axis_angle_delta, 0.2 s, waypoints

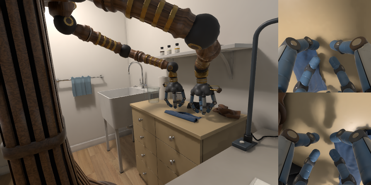R 764 -229 191, 6 0 -100, -70 71 -4, 40, tips 0 -30 179, 30 0 179, 0 30 178, -30 0 178. L 730 -22 191, 7 0 -100, 71 70 5, 39, tips 0 30 179, 30 0 179, 0 -29 179, -30 0 179. Base. Camera 0 -781 494, 48 86 -18, 86 -50 -7

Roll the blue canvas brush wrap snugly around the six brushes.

right position: 0.0 0.0 1.5; rotation: 0.04 -1.00 0.00 2.0; gripper: 4.0; thumb: 0.0 0.0 0.0; index: 0.0 0.0 0.0; middle: 0.0 0.0 0.0; ring: 0.0 0.0 0.0
left position: 0.0 0.0 1.0; rotation: 0.04 -1.00 0.00 2.0; gripper: 3.9; thumb: 0.0 0.0 0.0; index: 0.1 0.0 0.0; middle: 0.0 0.0 0.0; ring: -0.1 0.0 0.0
base: 0.1 0.0 0.0
